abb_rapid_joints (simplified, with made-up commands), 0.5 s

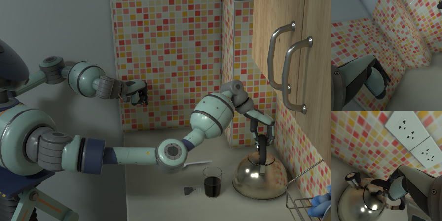R joints 74 49 -38 61 24 -98 40, 630 -599 174, -12 -8 -99, 58 -82 0, 0, tips 16 40 124, 21 56 125, 4 52 123, -12 52 121. L joints 100 -3 -86 98 35 -101 93, 547 -147 236, 47 -1 -88, -88 -1 -47, 0, tips 21 -44 80, 17 -48 125, 6 -43 75, -10 -40 66. Torso joints 370. Camera -753 -1364 1065, 68 59 -44, 64 -77 -4
T_ROB_R: MoveAbsJ [74.4,48.7,-37.7,60.6,24.1,-97.5,40.3], v10, fine, tool0;
T_ROB_R: g_MoveTo 0.0;
T_ROB_R: Set_thumb [15.6,40.3,123.8];
T_ROB_R: Set_index [20.6,56.1,125.0];
T_ROB_R: Set_middle [4.0,51.8,122.9];
T_ROB_R: Set_ring [-12.1,52.2,120.6];
T_ROB_L: MoveAbsJ [100.2,-2.6,-86.2,97.9,34.9,-100.8,93.5], v10, fine, tool0;
T_ROB_L: g_MoveTo 0.0;
T_ROB_L: Set_thumb [21.0,-44.3,80.4];
T_ROB_L: Set_index [17.2,-47.8,124.5];
T_ROB_L: Set_middle [6.1,-43.3,74.8];
T_ROB_L: Set_ring [-10.5,-40.1,66.1];
Set_torso [369.7];

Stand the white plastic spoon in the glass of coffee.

T_ROB_R: MoveAbsJ [74.9,48.4,-37.8,60.2,24.0,-97.7,39.9], v10, fine, tool0;
T_ROB_R: g_MoveTo 41.7;
T_ROB_R: Set_thumb [15.5,17.3,124.0];
T_ROB_R: Set_index [20.6,76.9,125.3];
T_ROB_R: Set_middle [4.0,75.7,124.8];
T_ROB_R: Set_ring [-12.1,76.6,121.6];
T_ROB_L: Set_thumb [21.0,-44.3,80.5];
T_ROB_L: Set_index [17.0,-48.3,124.3];
T_ROB_L: Set_middle [6.1,-43.3,74.7];
T_ROB_L: Set_ring [-10.4,-39.7,66.9];
